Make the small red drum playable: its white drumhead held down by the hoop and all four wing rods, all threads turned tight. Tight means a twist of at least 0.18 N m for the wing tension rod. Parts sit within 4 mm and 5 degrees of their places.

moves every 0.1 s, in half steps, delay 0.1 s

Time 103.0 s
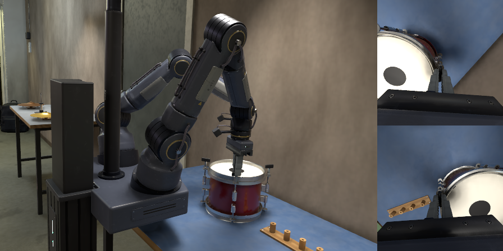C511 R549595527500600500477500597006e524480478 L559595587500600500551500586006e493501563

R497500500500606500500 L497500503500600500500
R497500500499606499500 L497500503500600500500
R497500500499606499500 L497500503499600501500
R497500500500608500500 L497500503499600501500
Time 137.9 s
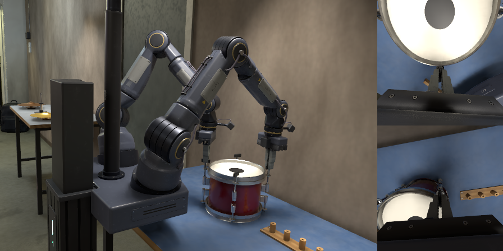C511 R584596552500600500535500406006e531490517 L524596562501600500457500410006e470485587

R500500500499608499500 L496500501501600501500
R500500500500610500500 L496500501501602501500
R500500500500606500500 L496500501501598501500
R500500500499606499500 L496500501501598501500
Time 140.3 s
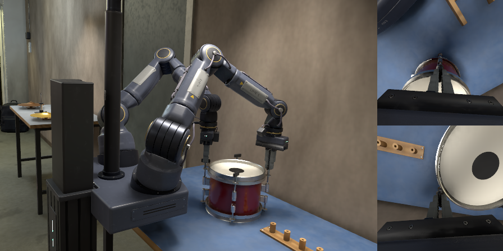C511 R584596552500600501421500561006e516497541 L523596562500600500517500599006e475500611

L497500500500562500500
hold
hold
hold
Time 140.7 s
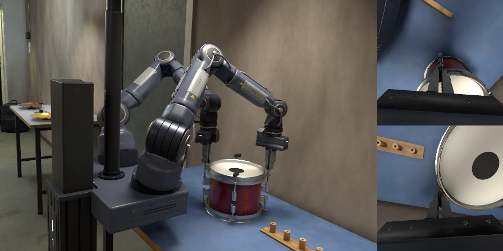C511 R584596552500600500421500561006e516497541 L523596562500600500551500586006e476503614

L497500500500500500540
hold
hold
hold
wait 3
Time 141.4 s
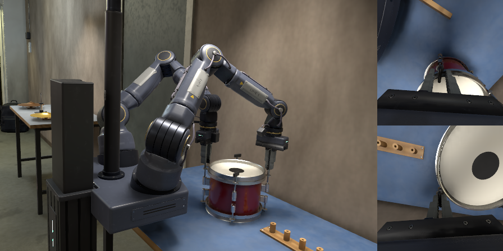C511 R584596552500600500421500562006e516497541 L523596562500600500551500586032e476503614

hold
hold
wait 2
L499498499500456500500
L499498499501412501500
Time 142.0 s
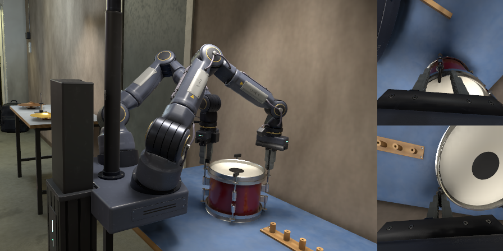C511 R584596552500600500421500562006e516497541 L523596562500600500547500588046e476503614

L499498499501398501500
L499500499500398500500
L497500500501396499500
L499498499501394499500
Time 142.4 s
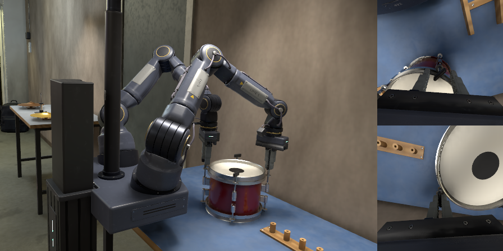C511 R584596552500600500421500562006e516498542 L523596562500600500473500596046e475498609

L499498499500396500500
L499498499500396500500
L499498499501396499500
L499498499501394499500
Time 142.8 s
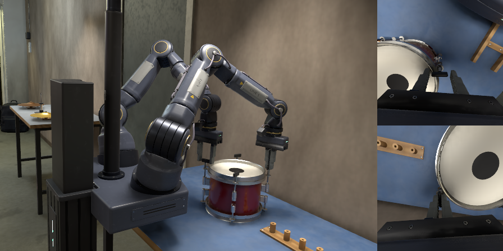C511 R584596552500600500421500562006e516497541 L523596562500600500413500549046e473492602

L497500500500394500500
L497500500500398500500
L499498499500396500500
L499498499500396500460
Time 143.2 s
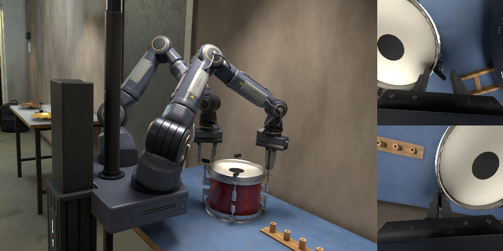C511 R584596552500600500421500562006e516498542 L523596562500600500404500473046e472488595

L499498499500396500460
L499500499501404501460
L499500499501440501500
L497498500500480500467
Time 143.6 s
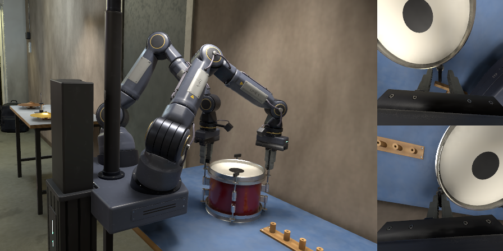C511 R584596552500600500421500562006e516498542 L523596562500600500446500416026e471485588

L497498500
hold
hold
hold
L497498500500534500500
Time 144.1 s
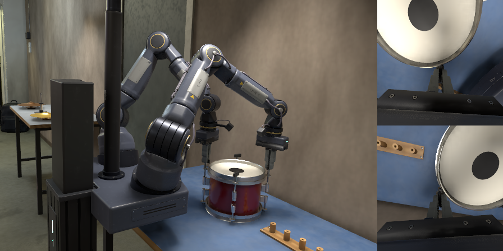C511 R584596552500600500421500562006e516498542 L523596562500600500449500414006e471485587

L497498500500562500500
L497498500500548500500
hold
hold
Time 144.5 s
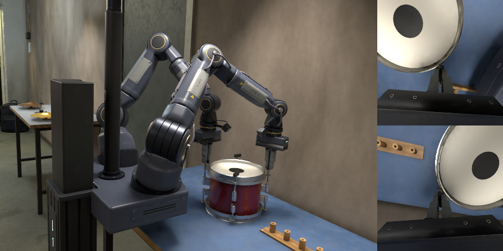C511 R584596552500600501421500562006e516497541 L523596562500600500427500432006e471486590

R500498500500500500540 L499498499500502500540
hold
hold
hold
hold
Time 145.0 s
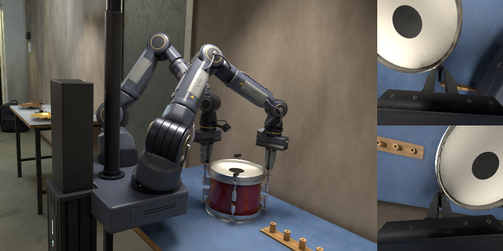C511 R584596552500600500421500562013e517498541 L523596562500600500426500432026e471486590

L497500500
L497500500
hold
R496494498 L499494499
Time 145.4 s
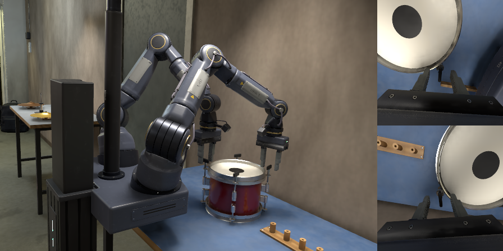C511 R584596552500600500421500562046e517498542 L523596562500600500426500433046e471486590

R497470497 L499472499
R497442494500498500540 L496446501500498500540
R496428476500488500540 L487432512500490500540
R496428457500478500540 L479430525500480500540
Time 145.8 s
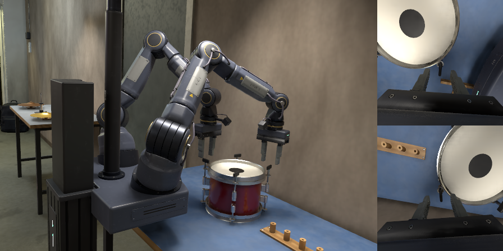C511 R584587551500600501420500560046e515495539 L523588562500600500427500432046e467484590

R496442443500470500540 L474440533500470500540
R496458440500468500540 L471456536500466500540
R496472452500474500536e497480470 L475472532500474500540
R495480463499480501500e496486479 L482478525501480501527
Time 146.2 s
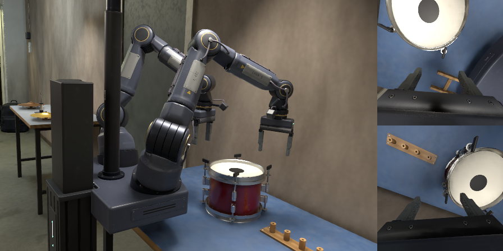C511 R583576538500600501408500540103e512485527 L517576570500600500445500417098e453479593

R496488481 L490488512501488501500
R499496493
hold
hold
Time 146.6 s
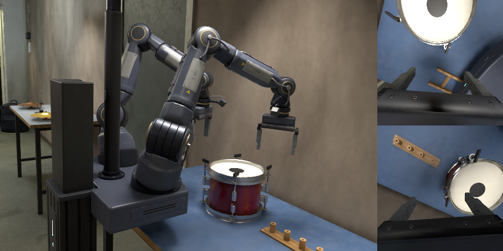C511 R583574536499600500407499536110e512485526 L516575572500600500449500414110e451478593

L497498500
hold
hold
hold
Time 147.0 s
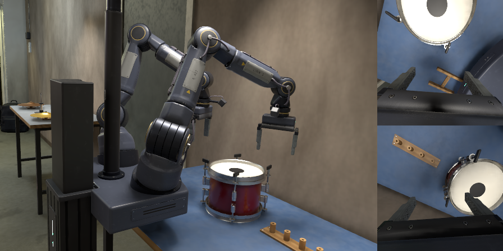C511 R583574536499600500407499536110e512485526 L516574572500600500449500414110e451478593

hold
hold
hold
hold
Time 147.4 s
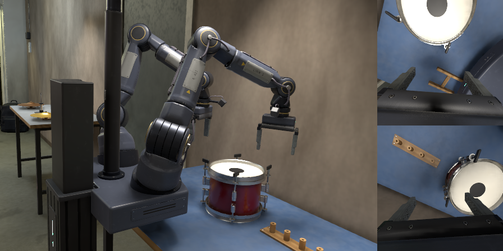C511 R583574536499600500407499536110e512485526 L516574572500600500449500414110e451478593

done
